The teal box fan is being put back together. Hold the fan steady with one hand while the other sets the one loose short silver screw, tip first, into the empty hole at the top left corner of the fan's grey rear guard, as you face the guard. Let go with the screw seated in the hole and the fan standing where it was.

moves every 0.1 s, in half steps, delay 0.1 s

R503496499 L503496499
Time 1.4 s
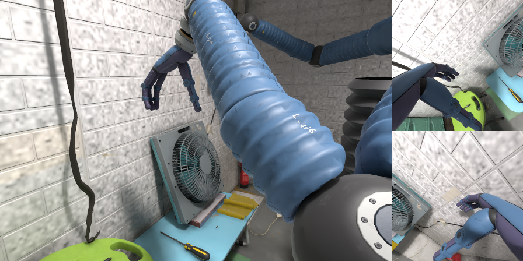C514 R540501556500600500415500553116t515473639i523611642m506611642r489611637e670483587 L484525403500600500585500447116t515527639i523389642m506389642r490388637e532537290

Ri499500500m500498500
Ri497500500m499475498r500488501
Ri495500500m499442479r499450491
Ri494500500m500434453r500428464
Ri495500500m501456450r502441437
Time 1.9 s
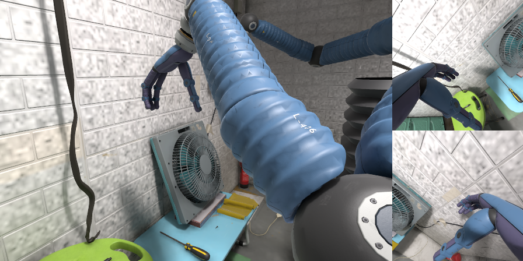C514 R540501556500600500415500553107t515473639i520611642m505579637r489590637e670483587 L484524403500600500585500447116t515527639i523389642m506389642r490388637e532537290

Rm502483464r502474447
hold
Rm500499493r501500492
Rm500500497
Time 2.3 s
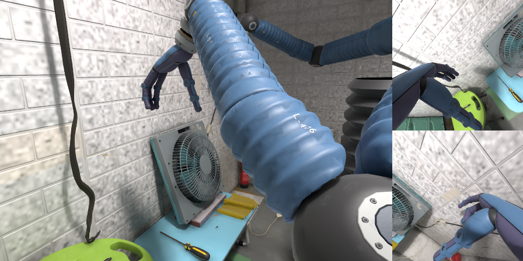C514 R540500556500600500415500553085t515473639i515611642m507534583r491532573e670483587 L484524403500600500585500447116t515527639i523389642m506389642r490388637e532537290

Lm500502500
Li497500500m499521499r500512501
Li495500500m499554482r499551491
Li493500500m500566458r500572464
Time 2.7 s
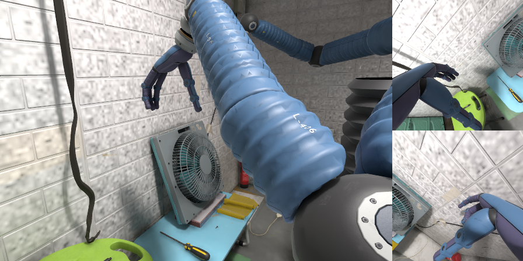C514 R540501556500600500415500553084t515473639i515611642m507534580r491532571e670483587 L484524403500600500585500447116t515527639i522389642m506396642r490392638e532537290

Lm501548444r502559437
Lr502526447
hold
Lm500501495r501500492
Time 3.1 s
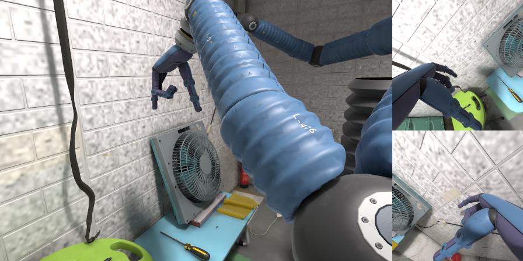C514 R540501556500600500415500553084t515473639i515611642m507534580r491532571e670483587 L484524403500600500585500447085t515527639i515389642m506465586r491469579e532537290

Lt500499500i500501500
L504506506t500496502i500504500
L511518512t500493502i500505500
R502498501 L519534521499502502500t500491502i500505500
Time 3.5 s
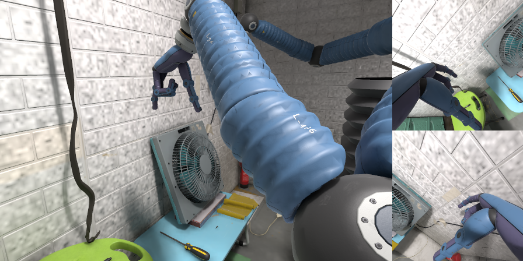C514 R540500556500600500415500553084t515473639i515611642m507534580r491532571e670483587 L485525403500600500585500447082t515526639i515391642m506466581r492469571e532538290

L527548528i500505500
L531558533500502500500t500493501i500505500
L533562536500504500500t500494503i500505500
L533562536t500491501i500505500
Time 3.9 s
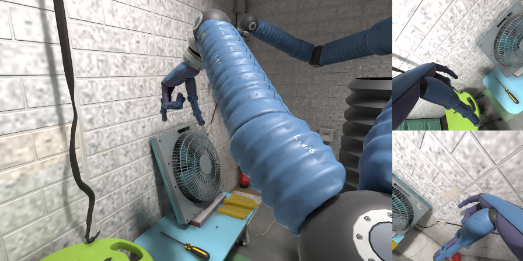C514 R540501556500600500415500553084t515473639i515611642m507534580r491532571e670483587 L489535409500600500584500446070t515517641i515398642m506466581r492469571e535543292

L531562535499502502500t500492499i500505500
L530560537499504502500i500505500
L533562536t499500498i499505500
L533562536500504500500i500505500
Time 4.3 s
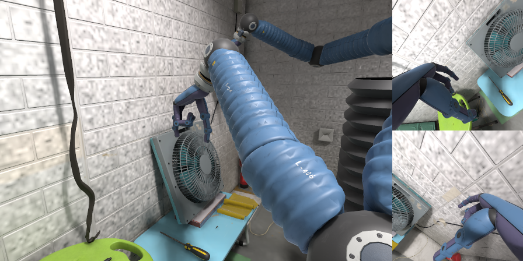C514 R540501556500600500415500553084t515473639i515611642m507534580r491532571e670483587 L496549417499600499583500444056t516506642i515404642m506466581r492469571e539550295

L531562535i500505500
L529562534497502501500t501496499i500505500
L531562535497504501500t501495501i500505500
R501496498 L530562537t500495501i500505500
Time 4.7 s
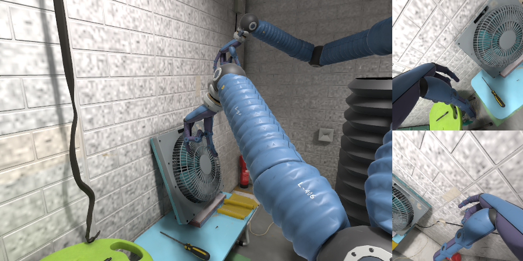C514 R540501556500600500415500553084t515473639i515611642m507534580r491532571e670483587 L502563424499600498582500442053t515507641i515411642m506466581r492469571e544558300

L528562536500504500500i500505500
L528562536t500496501i500505500
L529562534499504502500t500495501i500505500
L528562536i500505500
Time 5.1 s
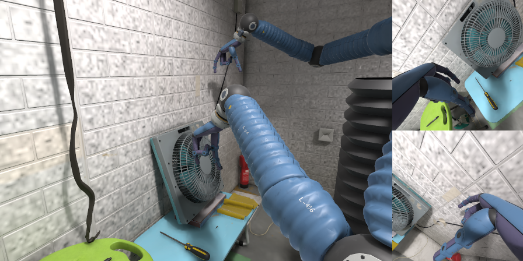C514 R540501556500600500415500553084t515473639i515611642m507534580r491532571e670483587 L508577432499600497580499440045t515502642i515417642m506466581r492469571e549565305

L526564536499504502500t500496500i500505500
L526564536t500496500i500505500
L524562535500504500500t500495500i500505500e520522523
L524562537500506500500t500495501i500505500e517520524
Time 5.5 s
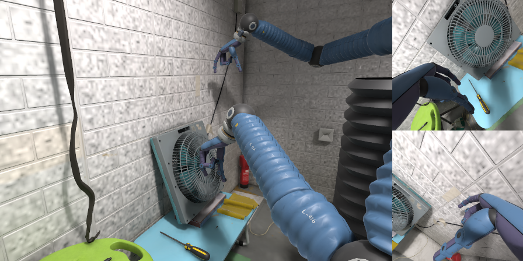C514 R540501556500600500415500553084t515473639i515611642m507534580r491532571e670483587 L514592440497600496579500438036t515496643i515424642m506466581r492469571e555571310

L522564536499506502500t499495500i500505500e519522525
L522566536t499495500i500505500e522524528
L520564536499504502500t499495500i500505500
L517564537499506502500t499495500i500505500
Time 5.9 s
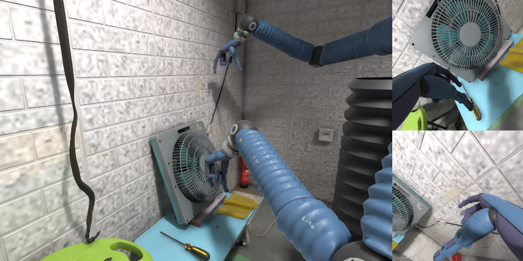C514 R540501556500600500415500553084t515473639i515611642m507534580r491532571e670483587 L518606449497600496576500436027t516490644i515430642m506465581r492469571e559576316

L516566537500506500500t499495500i500505500
L514566536500504500500t499495500i500505500
L510566535500504500500t499495500i500505500
L506564533t499495500i500505500
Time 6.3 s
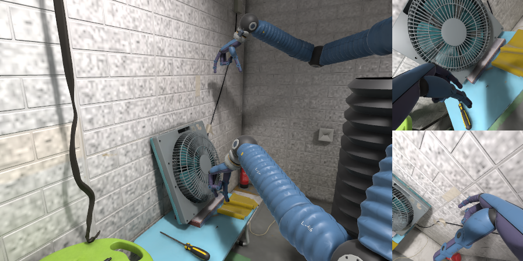C514 R540501556500600500415500553084t515473639i515611642m507534580r491532571e670483587 L522621457496600495574499433019t516485644i515437642m506465580r492469571e563580322

L501560530501502503500t499495500i500505500e509512530
L495556528t499495500i500505500
L489552522t499495500i500505500
L488548517t499495500i500505500
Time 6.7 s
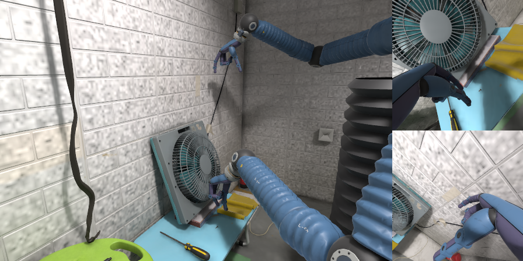C514 R540501556500600500415500553084t515473639i515611642m507534580r491532571e670483587 L522634464495600495573500431012t516481644i516442642m506465580r492469571e566583329

L489544515t499495500i500506500
L490540511t499495500i499506500
L491536510t499495500i499506500
L493532508i500506500
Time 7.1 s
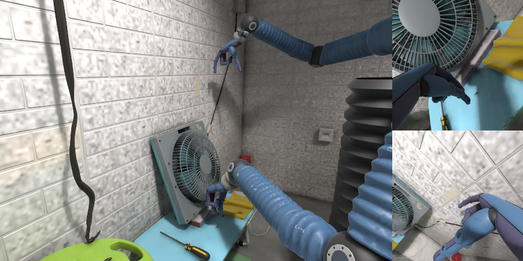C514 R540501556500600500415500553084t515473639i515611642m507534580r491532571e670483587 L519645467495600495573500431004t516476645i515449643m506465580r492469571e567584333

L494526504t499496499i500504499
L497522501t499496499
L497516501t499496499
L497512501t499495499e494498506
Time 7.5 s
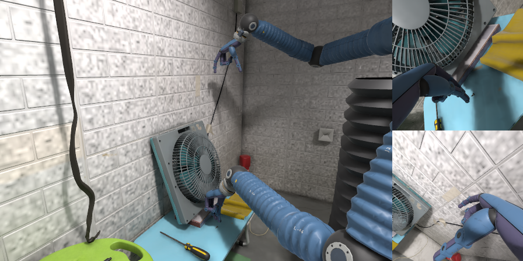C514 R540501556500600500415500553084t515473639i515611642m507534580r491532571e670483587 L518651469495600495573500431000t516472644i515455642m506465580r492469571e568585336

L497506501t499495499m500501501e492498506
L498502499t499495498
L501500498t499495498
Lt499495499
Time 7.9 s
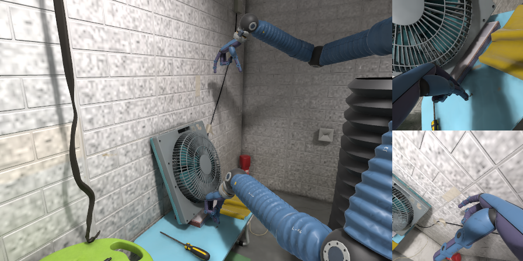C514 R540501556500600500415500553084t515473639i515611642m507534580r491532571e670483587 L518654469495600495573500431000t516467644i515454642m506465581r492469571e568585336

Lt499497499i501505498m500501499r500500499
Lt499497499i501507498m500500497r500499497
Li501506498r500500496
Lm500500497r500500496
L501494498m500500497r500499497
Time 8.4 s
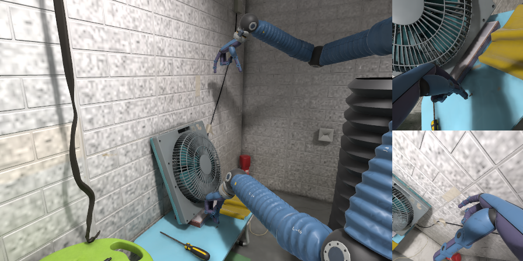C514 R540501556500600500415500553084t515473639i515611642m507534580r491532571e670483587 L518654469495600495573500431000t517465643i515453643m506464580r491468568e568585336

Lm500500497r500499498
Lm500500497r500499498
Li500505498m500500497
Lt499498499m500500497
Li501504498m500500497
Re503482503
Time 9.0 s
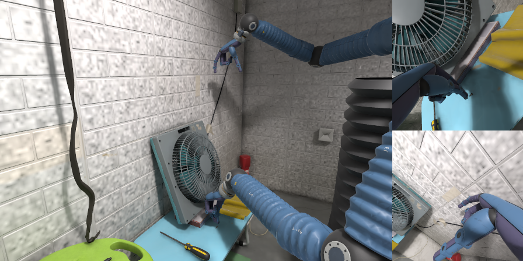C514 R540501556500600500415500553084t515473639i515611642m507534580r491532571e670483587 L518654469495600495573500431000t517465643i515453643m506464579r491467564e568585336

Re509464505 Lm500500497
Re509458505 Lt499499498
Re510460503
Re508462502 L501498498i500504498
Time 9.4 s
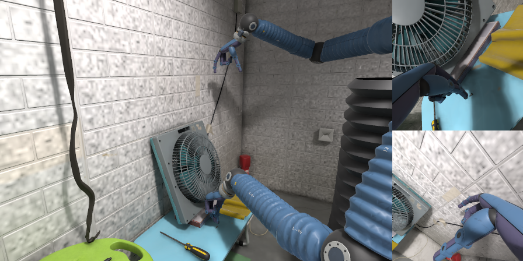C514 R540500556500600500415500553084t515473639i515611642m507534580r491532571e672476588 L518653469495600495573500431000t517464643i515453643m506463579r491467563e568585336

Re508458502 Lt499500498
Re506462502 Li500504498
Re504464501 Lt499501498
Rt500501500e506458500
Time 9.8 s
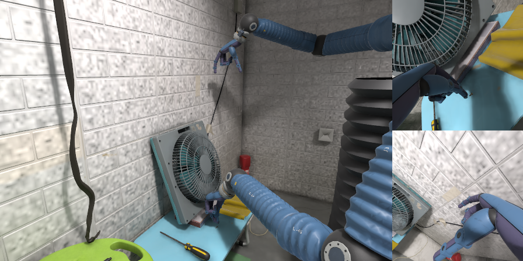C514 R540501556500600500415500553084t515473639i515611642m507534580r491532571e674468589 L518654469495600495573500431000t517463643i514452643m506463578r491467563e568585336

R506506496497498501500t500504501i500496500
R513518492494496504500t500507502i500493500 Lt499502498i500504499
R523550488491492508500t500509502i500490500 Li500503499
R528570484488488511500t500510502i500490500e558536504
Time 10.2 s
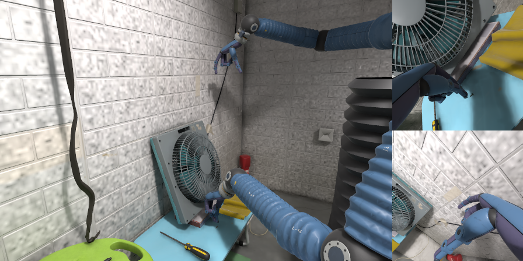C514 R541503556499600498414500552079t515477640i515606642m507534580r491532571e677463589 L518654469495600495573500431000t517462643i514451643m506463578r491467563e568585336

R534586479483486513500t500509503i500490500 Lt499503498i500503499r500500501
R536592478483484513500t500510501i500490500
R535600477483484513500t500509500i500490500 Li500502499m500501498
R531598476483484513500t500504497i500495500 Lt499504498r500500501
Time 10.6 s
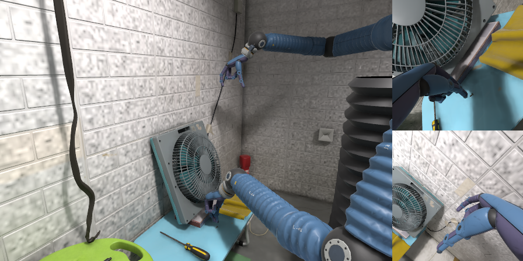C514 R547521552491599487410497543059t515490644i515593642m507534580r491532571e690472589 L518654469495600495573500431000t517462643i514451643m506463578r491467564e568584336

R529598476483486513500t500504499i500495500 Lm500502499
R527598475484488512500t500507501i500495500e537534495
R525600474486488512500t500515504i501482498m500500497r500500497e529532495 Lm499501498
R521600475486488512500t500497498i500499500m500499500r500499500 Lt499504497
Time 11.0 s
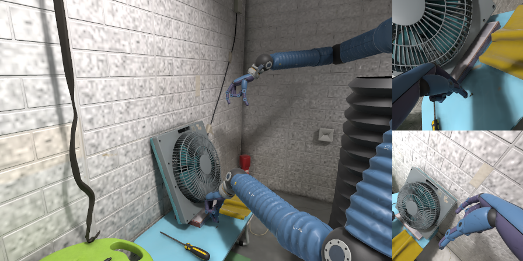C514 R553543546484595474406493534048t515496643i515585642m507534580r491532571e701480588 L518653469495600495573500431000t517462643i514451643m506464579r491467565e568585336

R518598476486488510500t500494496m500500501r500500501
R516602476489488509500t500493496 Lt499505497i500502499
R513602473489490509500t500500499 Lt499507498i500501500m499502499r500501501
R511602472489492509500t500504501e487540494 Lt499508498i500501500r500501502
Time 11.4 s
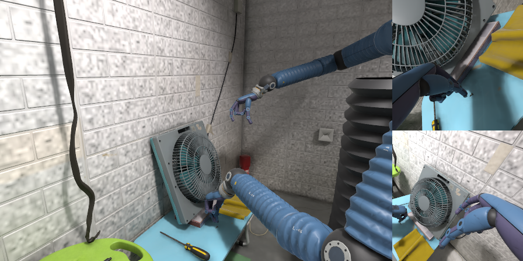C514 R556565541480591463404489526049t515495642i515583642m507534580r491531571e704488587 L518654469495600495573500431000t518460643i514450644m506463578r491467565e568585336

R509602473491492510500t500503501i500497500 Lm499502500r500501502
R504600474491492508500t500515504i501484498m500500497r500500497 Lm499502500r500500502
R503602472492492506500t500501500i500501500m500499500r500500499 Lt499508497i500501499m499501500r500500502
R498600472492494506500m500500501r500500501 Li501501499m499501500
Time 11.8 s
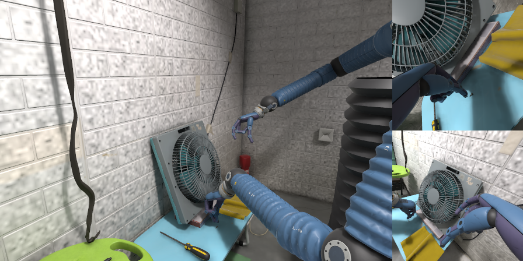C514 R558587535477586455403485520040t515501644i515578642m507535580r491532570e701497585 L518654469495600495573500431000t518461643i514450644m505464579r491468567e568585336

R497600472494494506500
R495600471496494505500r500500501 Lm498501500
R492600472496496505500
R488600471497498503500 Li501502499
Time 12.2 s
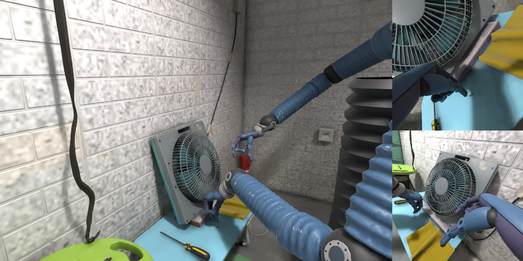C514 R557609529476583450403482516046t515499643i515584642m507535580r491532571e692507583 L518654469495600495573500431000t518459643i515448644m504464580r491468569e568585336

R486598470497498503500
R484596472 Li501503499m498501499
R485584476499498502500 Lt498509497m498501498r500500499
R486570477 Li501504499
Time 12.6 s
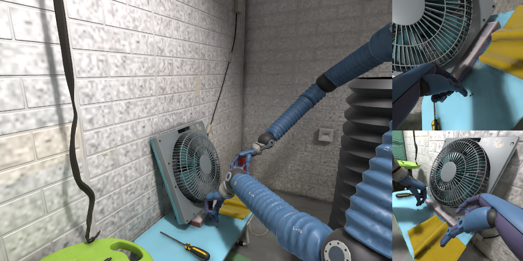C514 R554631523475581447403480515046t515498643i515584642m507535581r491532571e681519579 L518654469495600495573500431000t519459643i517448644m503464581r491468569e568585336

R487550483 Li501503499
R492536487 Lm498501499
R496518494
R499506497 Li501504499
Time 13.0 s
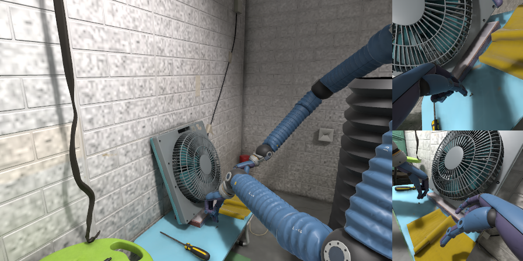C514 R551644519475581446403480514046t515498643i515584642m507535581r491532571e674527574 L518654469495600495573500431000t519458642i518447645m502465580r491468568e568585336

R501498498 Lm498500499
R501496498
hold
Li500504499m498500500r500501501
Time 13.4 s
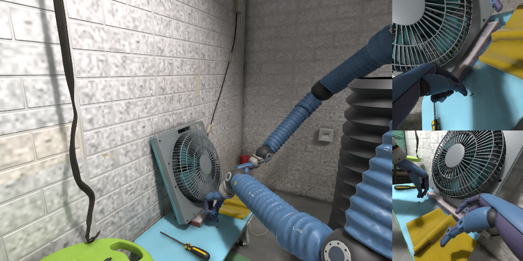C514 R551645519475581447403480514046t515498643i515584642m507535581r491532571e674528574 L518654469495600495573500431000t519458642i520447645m501465580r491468568e568585336

hold
R501492498 Li500504498
Lt497511498i500504498r500501500
Lm499500499
Lt498509498i501506498m499500498r500500499
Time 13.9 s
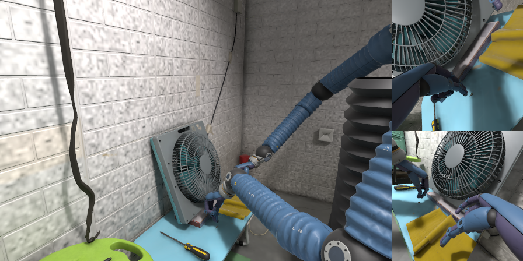C514 R551645519475581447403480515046t515498643i515584642m507535581r491532571e674528574 L518654469495600495573500431000t519459643i521447645m500465580r490468569e568585336

Lt498508497i501507497m499500497r499500498
Lm498501497r499500498
L501498498500502500500t497510497i500504498r499501499
L501500498t497515498i499500499m499500501r500501502
L501502498t496517498i498497500m499500503r500500503
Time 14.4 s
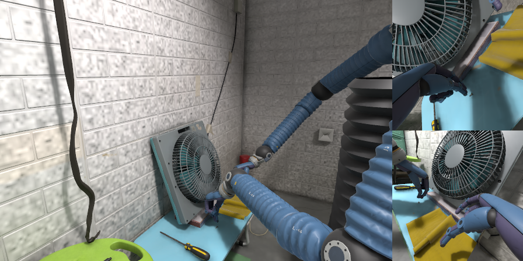C514 R551645519475581447403480515046t515498643i515584642m507535581r491532571e674528574 L518654469495600495572500431000t519458642i523447644m499466578r489467567e568585336

L501502498500502500500t497517498
L501502498r500501502
L500502500500502500500m500500501
L502504501t498514498
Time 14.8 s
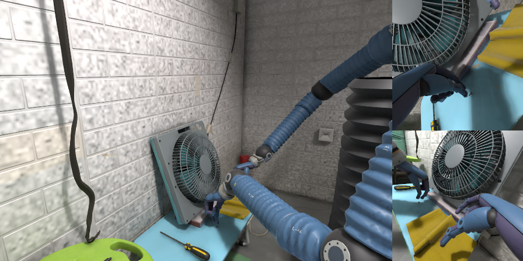C514 R551645519475581447403480515046t515498643i515584642m507535581r491532571e674528574 L518655469495600495571500430000t518461643i522444644m499466580r488468570e567585336

L503502499500502500500m499499500
L503502499t497513498
L501502498499502502500t497511498
L501504498i500501499
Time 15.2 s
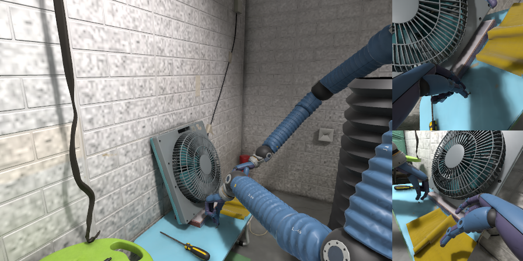C514 R551645519475581447403480515046t515498643i515584642m507535581r491532571e674528574 L518656469495600494571500429000t518462643i522444644m499466581r488469570e567585336

L501504498500502500500t498510498r499500500
L501502498500502500500
L501502498
L501502498500502500500m498500501
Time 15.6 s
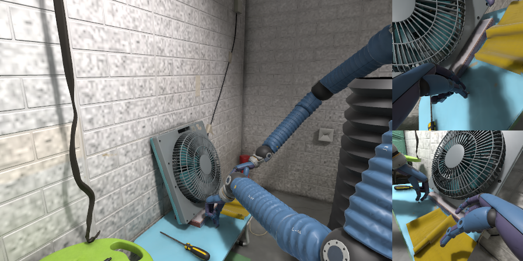C514 R551645519475581447403480515046t515498643i515584642m507535581r491532571e674528574 L518657468494600494570500428000t517462643i522445643m499466581r487469570e567585336

hold
L500498500t498509499
hold
hold
Lr501500500
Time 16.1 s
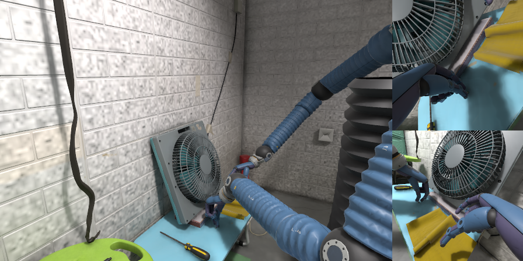C514 R551645519475581447403480515046t515498643i515584642m507535581r491532571e674528574 L518658468494600494569500428000t516464643i522445643m499466581r487469570e567585336

Lt498510499i500498500
L501496498t498513499i500494500
Lt498516499i501491500
Lt498515499i501491501
hold
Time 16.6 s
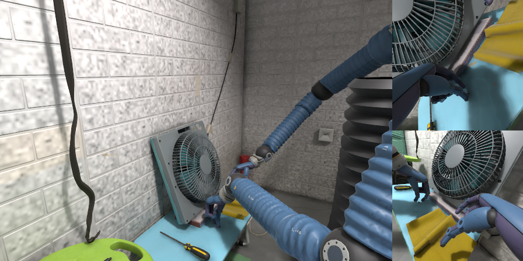C514 R551645519475581447403480515046t515498643i515584642m507535581r491532571e674528574 L518658468494600494569500428003t515471644i523438643m499466581r488469570e567585336

Lt499508499i498498500
L500496500i497501499
Lt500504499m499500500r499500500
L500494500i498501499
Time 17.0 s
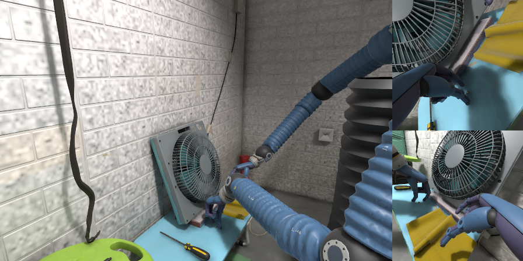C514 R551645519475581447403480515046t515498643i515584642m507535581r491532571e674528574 L518658468494600494569500428013t514478644i521434644m499466581r488469570e567585336

L501494498
Lt500503500
L501496498t500502500i499501500
Lr501500500
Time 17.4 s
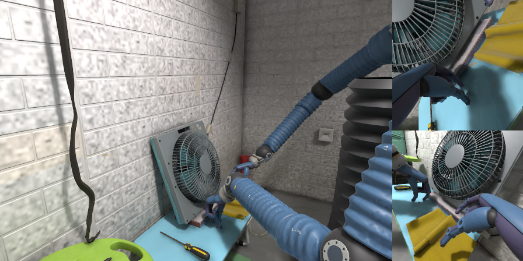C514 R551645519475581447403480515046t515498643i515584642m507535581r491532571e674528574 L518658468494600494569500428013t515479644i520434643m499466581r487469571e567585336

Li499501500
hold
Li499501500
hold
L501494498
L503482497i498501500
L508472494
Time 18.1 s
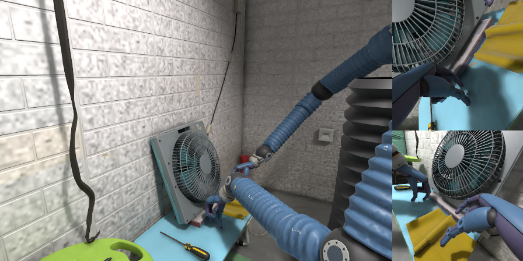C514 R551645519475581447403480515046t515498643i515584642m507535581r491532571e674528574 L518657468494600494569500428015t515480644i519433643m499466581r488469570e567585336

L519464487
L526464483
L526472485m499499501
L518484489
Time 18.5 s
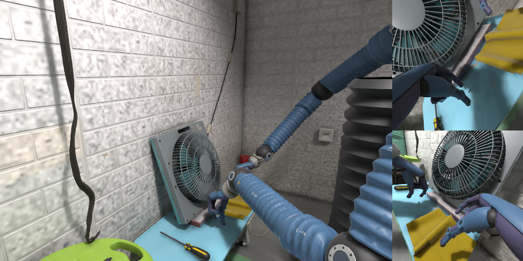C514 R551645519475581447403480515046t515498643i515584642m507535581r491532571e674528574 L522651466494600494569500428015t515480644i518433644m499467580r488469570e568584332

L509494492
Lr499500500
hold
L500496500
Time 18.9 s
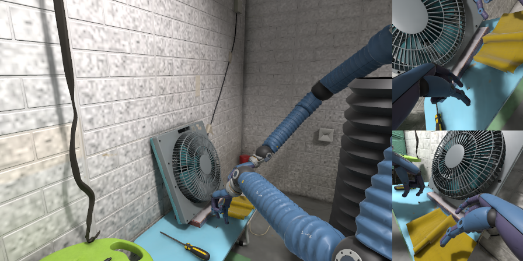C514 R551645519475581447403480515046t515498643i515584642m507535581r491532571e674528574 L524649465494600494569500428015t515480644i518433644m499467580r487469570e569584330

Lt500502500i498500500
Lt500506500i498497500
Lt500509500i498494500r501500500
Lt500511499i498492499
Lt500511499i498491499
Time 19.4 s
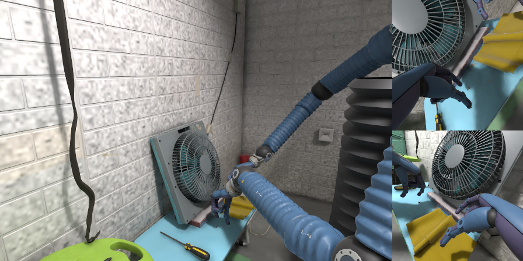C514 R551645519475581447403480515046t515498643i515584642m507535581r491532571e674528574 L524649465494600494569500428026t515487644i517427644m499466581r487469570e569584330

Lt500511498i498490499
Lt500511498i499489500
Lt501511498i500489500
Lt500511498i500489500
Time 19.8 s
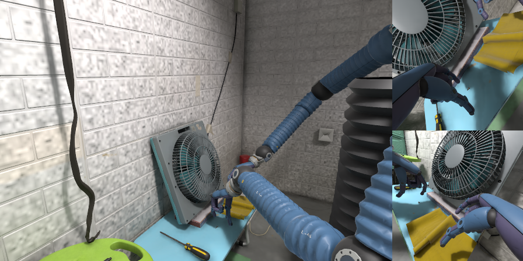C514 R551645519475581447403480515046t515498643i515584642m507535581r491532571e674528574 L524649465494600494569500428046t515501643i515413643m499466581r488469571e569584330

Lt500510501i500490500
Lt500510501i500491500m499500500
Li500499500m501500500
Lt500493499i500505500
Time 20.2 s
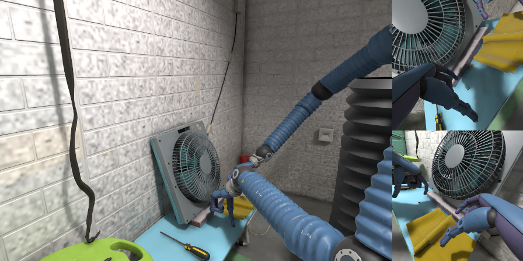C514 R551645519475581447403480515046t515498643i515584642m507535581r491532571e674528574 L524649465494600494569500428065t515513643i515400643m499466581r488469571e569584330

Lt500487499i500508499
Lt500487499i500509499
Lt500495499i500509499
Lt500499500i500510500r501500500
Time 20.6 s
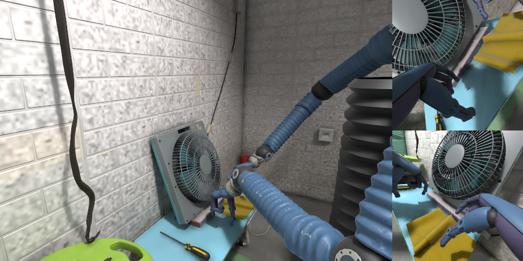C514 R551645519475581447403480515046t515498643i515584642m507535581r491532571e674528574 L524649465494600494569500428047t515501643i515411642m500466581r488469570e569584330

Lt500498497i500510500
Lt500495499i500511501
Lt500494500i500511500
Lt500492501i500511500
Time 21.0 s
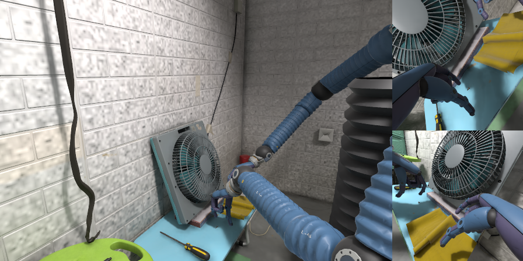C514 R551645519475581447403480515046t515498643i515584642m507535581r491532571e674528574 L524649465494600494569500428041t515500643i515422642m500466581r489469570e569584330

Lt500491501i500511500
Lt500491501i500512500
Lt500490501i500513500r501500500
Lt500489500i500515499
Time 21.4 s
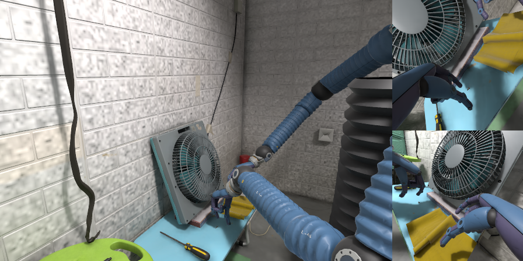C514 R551645519475581447403480515046t515498643i515584642m507535581r491532571e674528574 L524649465494600494569500428023t515488644i515432643m500467579r489469570e569584330

Lt500489500i500515499m500498502
Lt500489499i500510498
Lt500490500i500511498
Lt500495500i500511498
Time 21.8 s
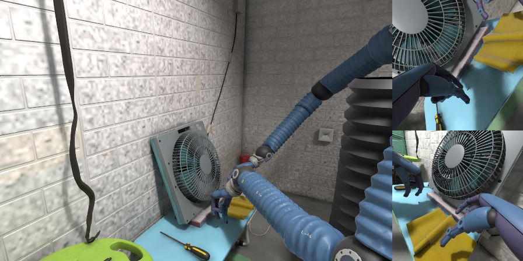C514 R551645519475581447403480515046t515498643i515584642m507535581r491532571e674528574 L524649465494600494569500428005t515473644i516437644m499469577r489469570e569584330

Lt499496500r500500501
hold
Li500511498
Lm501497504
Lr499500500
Lt500495500i500513496m501497503
Lt500501500i499507498m501497504
Lt500501500i499510498
Li500508499r501500500
Li500510498m500496504
Li500509498
Lt501488499i501518493m500496502r501500498
